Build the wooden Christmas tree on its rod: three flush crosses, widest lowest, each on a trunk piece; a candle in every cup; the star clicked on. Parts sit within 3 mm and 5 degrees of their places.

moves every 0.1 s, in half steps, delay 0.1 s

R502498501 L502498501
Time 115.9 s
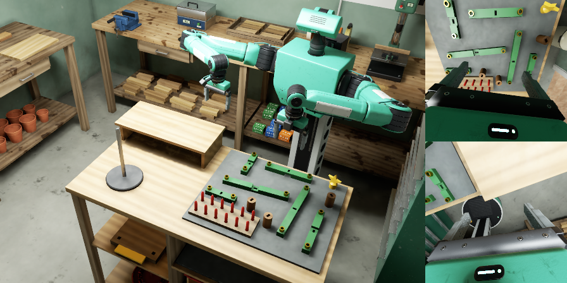C538 R513768659501600500419501559110e479726745 L584755573500600499581499441110e675713564

R502494501 L502494501
R502484501e500486497 L503484502e497486500
R504468501e498470496 L503468502e498472499
R504454501e499458494 L504454501e498460499
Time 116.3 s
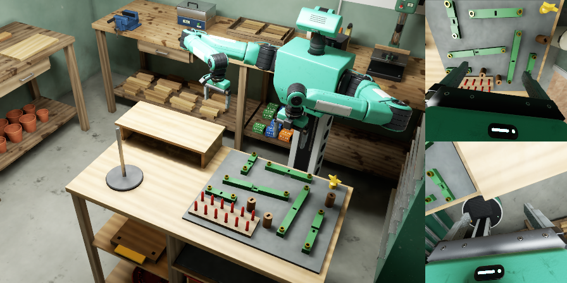C538 R513764659501600500419501559110e479723745 L584751573501600500581499441110e675709564

R503446502e499454494 L504448501e497456500
R502448501e501456496 L502450501e494456501
R502456501e501458496 L502454501e494460501
R502460501e500462497 L502460501e496464499
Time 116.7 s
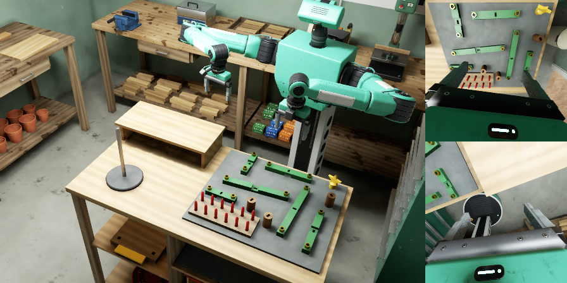C538 R513753659501600500419501559110e479713745 L584739573501600500581499441110e675700564

R502460501e498462496 L502460501e496462499
R504456501e498458496 L502456501e497458500
R504456501e501458496 L503456502e497460500
R503462502e500464497 L503462502e497466500
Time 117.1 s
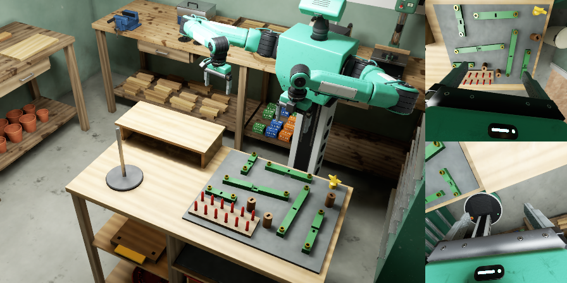C538 R513745659501600500419501559110e479704745 L584731573501600500581499441110e675691564

R502466501e498468496 L503466500e497468498
R502468501e498464496 L503468500e497466498
R502478501e500470497 L502478501e498474499
L503492502
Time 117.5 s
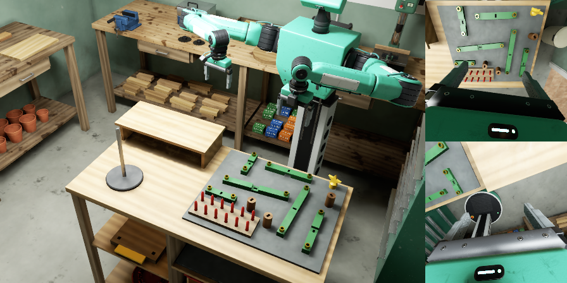C538 R513739659501600500419501559110e479697745 L584725573501600500581499441110e675684564

hold
R503496500
hold
hold
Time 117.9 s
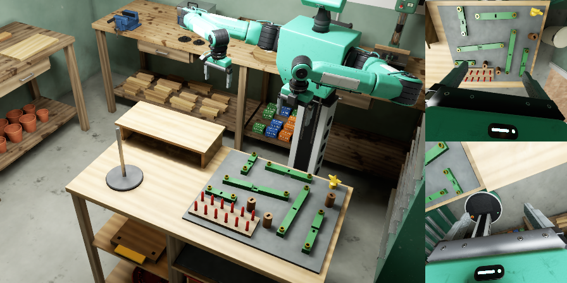C538 R513739659501600500419501559110e479697745 L584725573501600500581499441110e675684564

B500499500
B502493500
B505485499
B509476498
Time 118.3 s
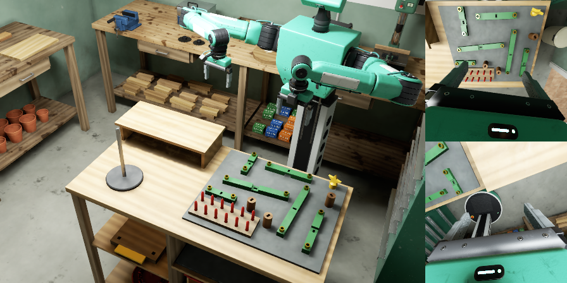C538 R510738660501600500419500559110e476697747 L581725574500600500580500441110e672683565

B511467497
B514459497
B516453497
B518447496
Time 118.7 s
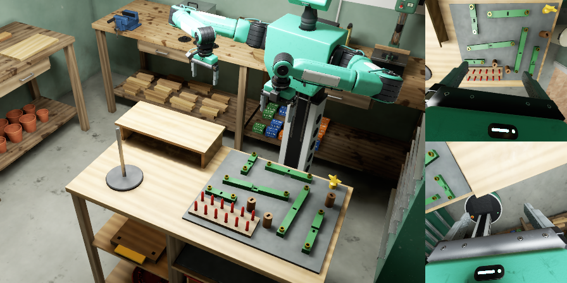C538 R493739667501600500420501560110e459697754 L562725580500600500580499440110e653684570

B519442496
B520438496
B521436495
B522435495
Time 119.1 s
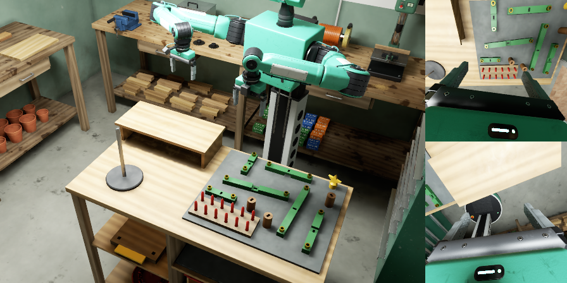C538 R462739679501600500421501561110e433697765 L530725591501600500579499439110e625684579

B522435495
B521436495
B520440495
B519444496
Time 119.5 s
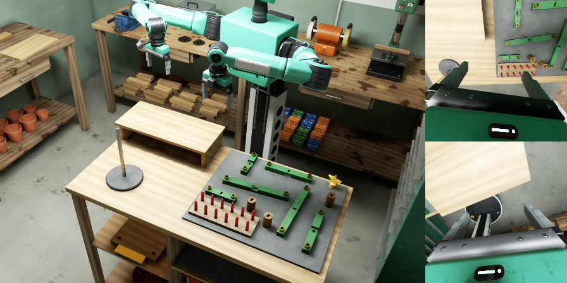C538 R434739691501600500422501562110e406697777 L501725602501600499578499438110e595683588

B517449496
B515455497
B513462497
B510470498
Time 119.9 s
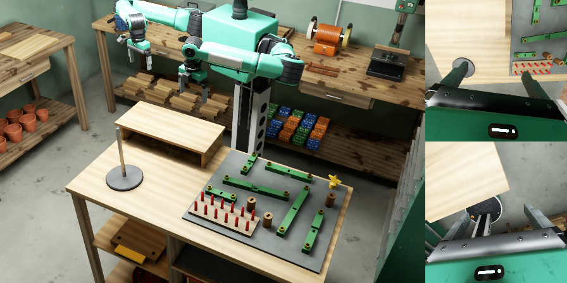C538 R416739698501600500422501563110e387697786 L483725609501600499578499437110e574683595

B507479499
B504488499
hold
hold
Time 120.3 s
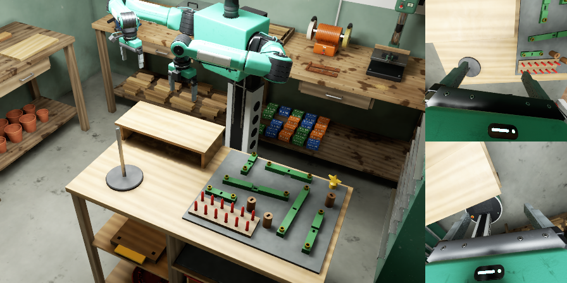C538 R410739701501600500423501563110e381697788 L477725611501600499577499437110e568684597

hold
hold
hold
hold
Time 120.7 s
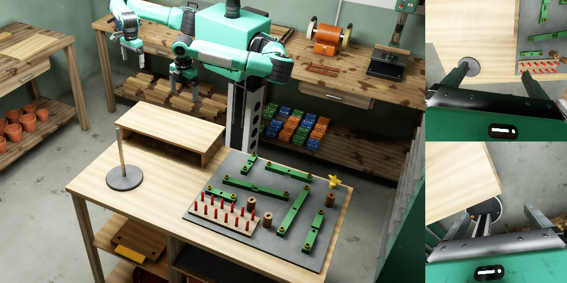C538 R411739701501600500423501563110e381697789 L477725611501600499577499437110e568683597

hold
hold
L525508494503490500460
L547518486505482497460
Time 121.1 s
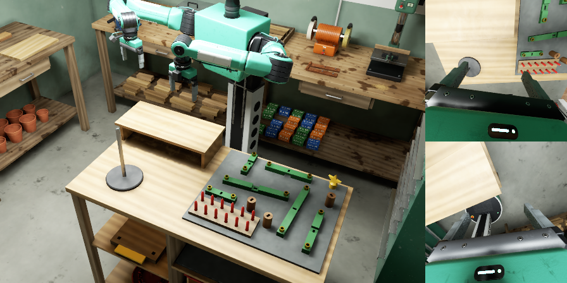C538 R411739701501600500423501563110e381697789 L479726611501600500579499439109e569684597

L567528480508474493460
L579534478511468493473
L583536477512464494500
L583536477511464496500e576526502
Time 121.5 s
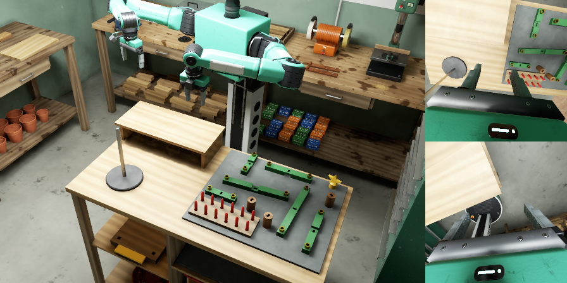C538 R411739701501600500423501563110e381697789 L494733606504600508591500459060e584690595

L582536478511466496500e577526506
L580534477511466496500e575528509
L580536477512464497500e577530513
L580536477512464497500
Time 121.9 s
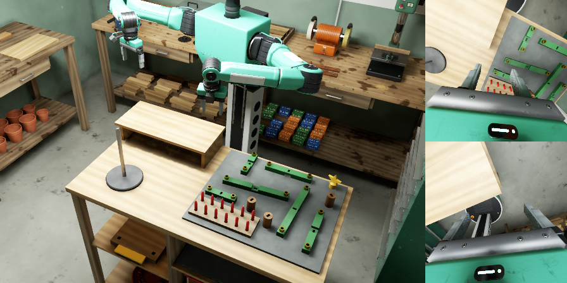C538 R411739701501600500423501563110e381697789 L514742600503598519599500488060e602696598

L579534478514466498500
L577534477513466500500
L578536476513466500500
L577536477512466502500
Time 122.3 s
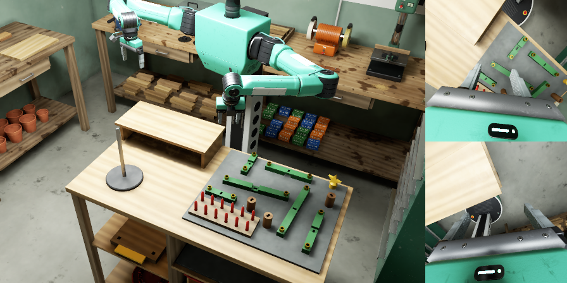C538 R411739701501600500423501563110e381697789 L528749595497596528599500510060e620703604

L577534477512464502500
L576534476512464502500
L576534476510466503500
L576534476511466506500
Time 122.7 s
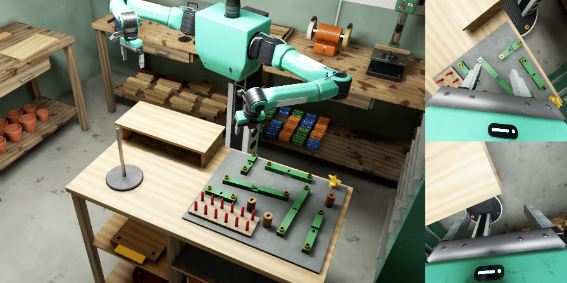C538 R411739701501600500423501563110e381697789 L545758590487593534593500536060e635709613

L576534476511466506500
L574534475511466506500
L574534475511464506500
L574534475508464506500
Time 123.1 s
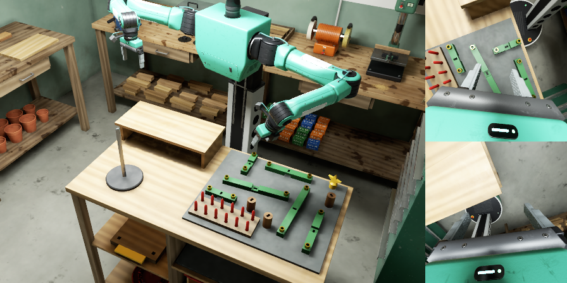C538 R411739701501600500423501563110e381697789 L561766584473589537580500560060e648713624

L574534475508466506500
L574534472508466509500e530510542
L574534472508464509500e529512541
L574534472508464509500e526510538
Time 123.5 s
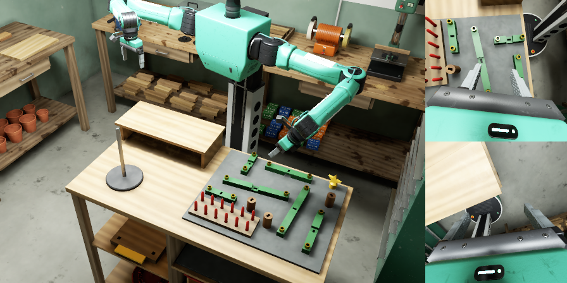C538 R411739700501600500423501563110e381697788 L580775577456584532559500581060e656715634

L574534472505466509500e522506533
L574534472504466511500e519508531
L575534470504464511500
L575532470504464511500
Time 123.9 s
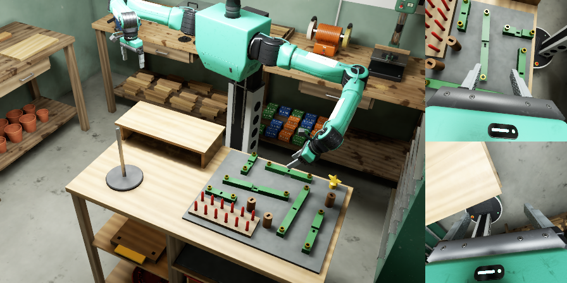C538 R411739700501600500423501563110e381697788 L596782570442578522536500593060e661717641

L575534470504466511500
L575534470501466511500
L576534469501464511500
L576532469501464511500e504510508
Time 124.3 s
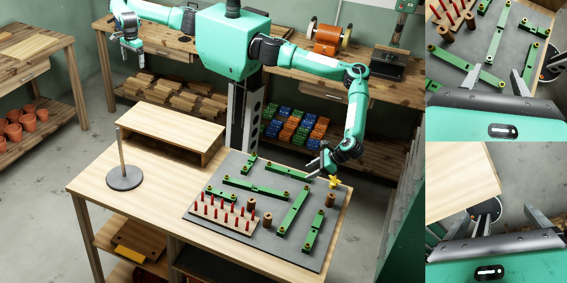C538 R411739700501600500423501563110e381697788 L610789563432573509513500599060e663717645

L576532469500464510500e504516508
L576534469498464512500
L576534469498466512500
L569532471497470510500
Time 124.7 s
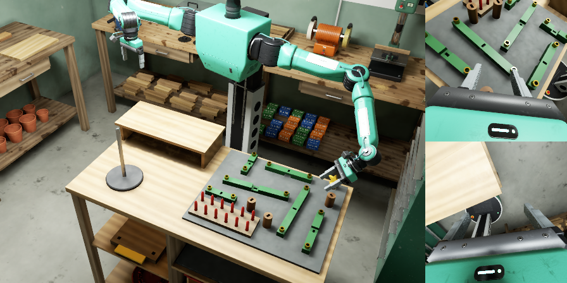C538 R411738700501600500423501563110e381697788 L629798555425566488484500599060e663720645

L546538481498478506500
L523542493499488502500e483494471
L508526499e486494473
hold
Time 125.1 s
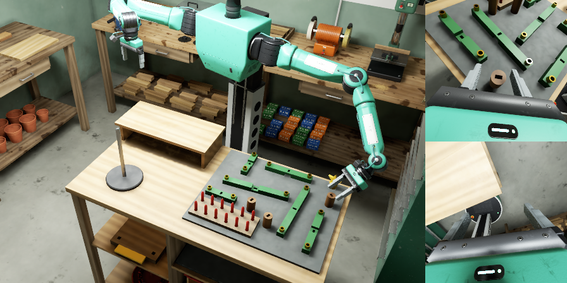C538 R411739700501600500423501563110e381697788 L634805553425564482476500597060e660720640

hold
L499496504500500500500
hold
L498500503
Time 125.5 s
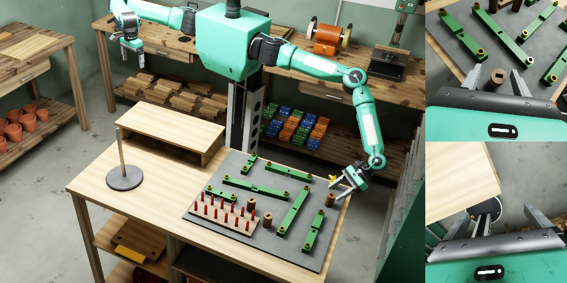C538 R411739701501600500423501563110e381697788 L634805553425564482476500597060e660720640

L488512511
L479528517e491488485
L486540514e477486461
L495544506e463488444
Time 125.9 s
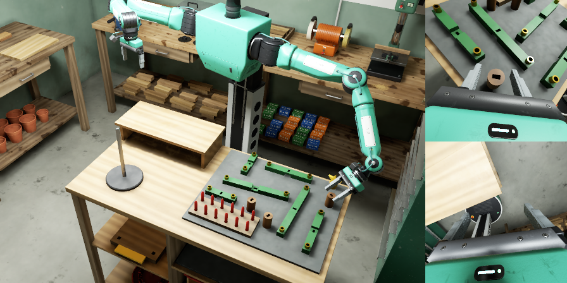C538 R411738701501600500423501563110e381697788 L631811555425564482477500597060e658718637

L499536502
L500528503
L502516504
L500502503
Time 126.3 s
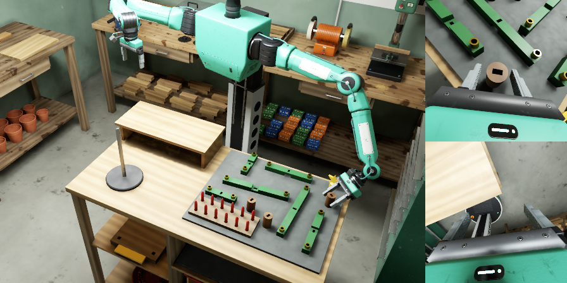C538 R411739700501600500423501563110e381697788 L631818555425564482477500597060e651717628

hold
hold
hold
hold
L499494504
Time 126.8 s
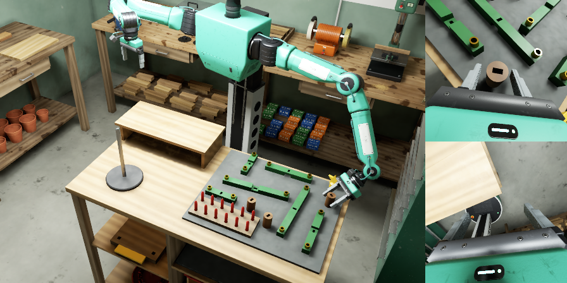C538 R411739700501600500423501563110e381697788 L631818555425564482477500597060e651717628

hold
L499494504
hold
hold
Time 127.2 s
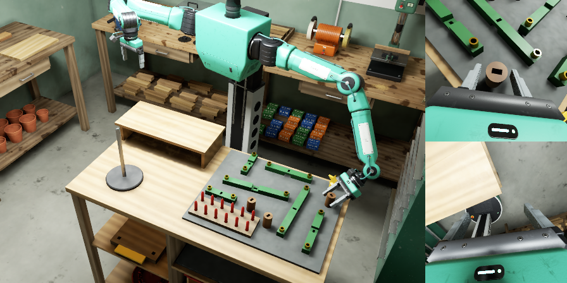C538 R411739701501600500423501563110e381697788 L631817555425564482477500597060e652717629

hold
L500498503500500500460
L500498503500500500460
L500496503500500500460
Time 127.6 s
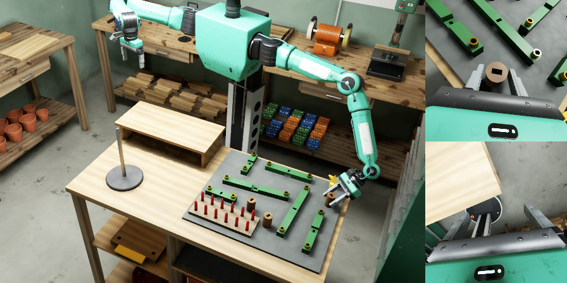C538 R411739700501600500423501563110e381697788 L631817555425564482477500597035e652717629

L499496504500500500490
L498482503499500502490
L498454503499500502490
Re500502497 L499424504e540482555
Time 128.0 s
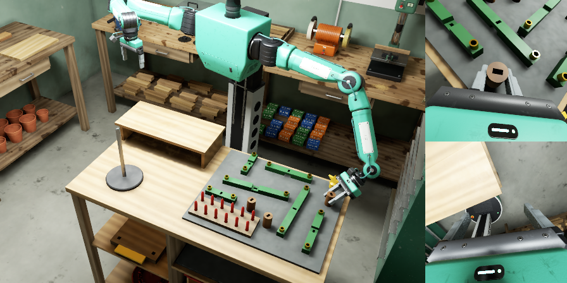C538 R411739700501600500423501563110e381697788 L631813555425563482477500597034e656717633

Re500500497 L502400504e539472560
L499390504
L494386501
L486388502
